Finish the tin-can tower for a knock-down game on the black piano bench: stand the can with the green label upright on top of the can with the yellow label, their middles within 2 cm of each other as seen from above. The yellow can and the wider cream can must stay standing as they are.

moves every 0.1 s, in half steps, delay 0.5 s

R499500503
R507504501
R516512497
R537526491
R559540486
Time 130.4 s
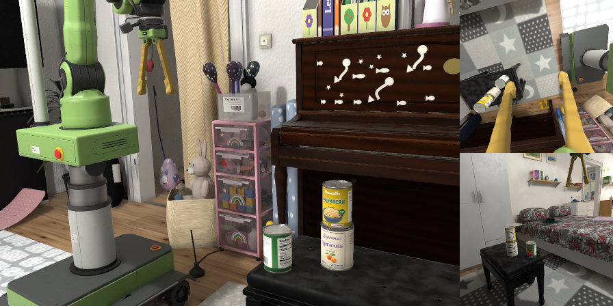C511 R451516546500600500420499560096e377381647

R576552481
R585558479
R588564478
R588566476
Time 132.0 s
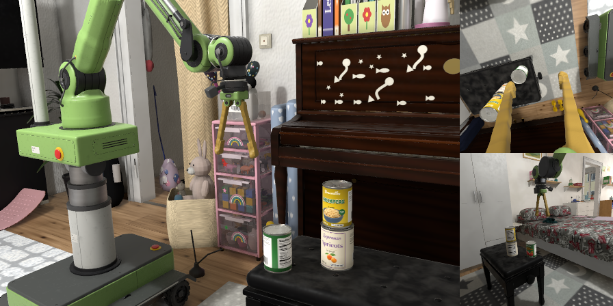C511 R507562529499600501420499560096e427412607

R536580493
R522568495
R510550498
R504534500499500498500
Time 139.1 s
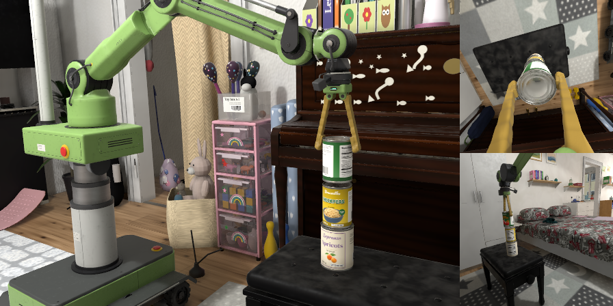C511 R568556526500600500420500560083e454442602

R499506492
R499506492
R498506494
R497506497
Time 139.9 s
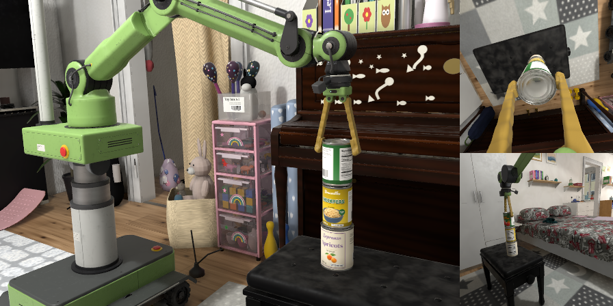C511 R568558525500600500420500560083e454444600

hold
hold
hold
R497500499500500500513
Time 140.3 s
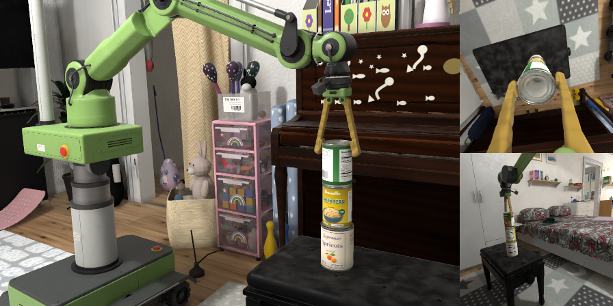C511 R568558525500600500420500560083e454444601

hold
hold
R498500496
R498498496
R497492499
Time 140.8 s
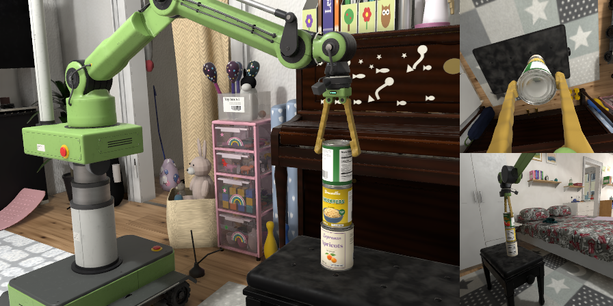C511 R568558525500600500420500560084e454444600

R497480499
R497460499
R497440499
R497420499
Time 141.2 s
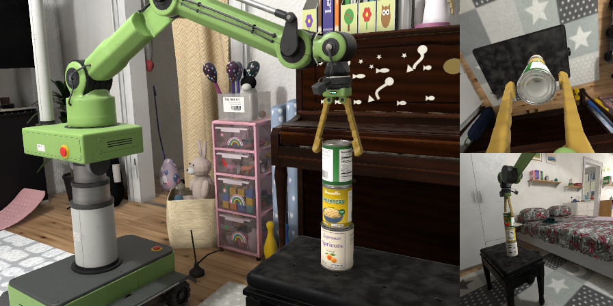C511 R568558525500600500420500560096e454444600

R499410498
R497412499
R497426499
R497448499
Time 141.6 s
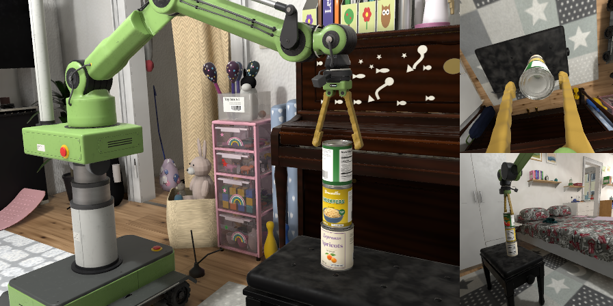C511 R568550525500600500420500560096e453441601

R499470498
R499486498
hold
hold
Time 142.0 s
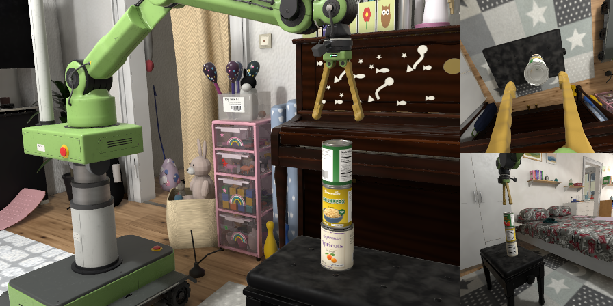C511 R568532525499600500420499560096e450435603

hold
hold
hold
R496500495
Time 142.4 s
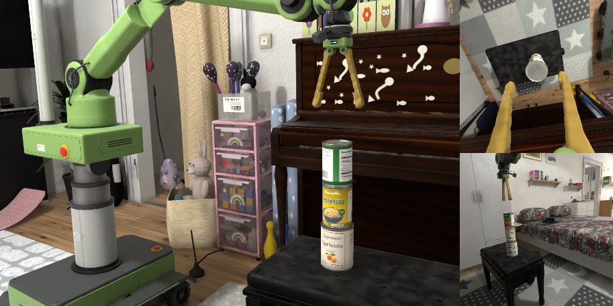C511 R568528525500600500420500560096e449434604

R493500494
hold
R497500497
hold
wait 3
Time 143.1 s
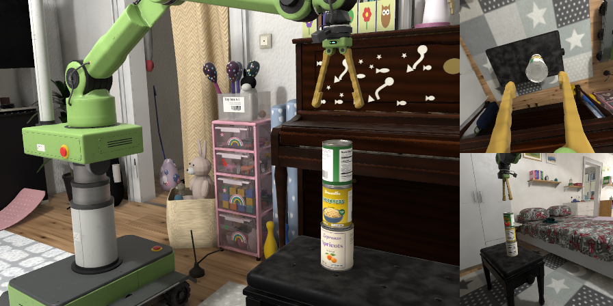C511 R567528524500600500420500560096e449434604

hold
hold
hold
hold
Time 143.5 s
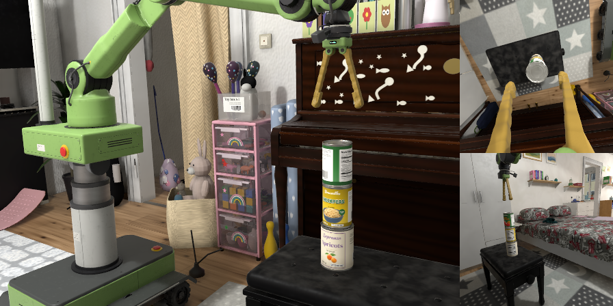C511 R567528524500600500420500560096e449434604

hold
hold
hold
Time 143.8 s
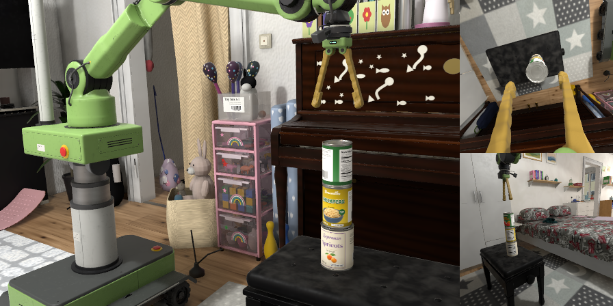C511 R567528524500600500420500560096e449434604

hold
hold
hold
hold
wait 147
done
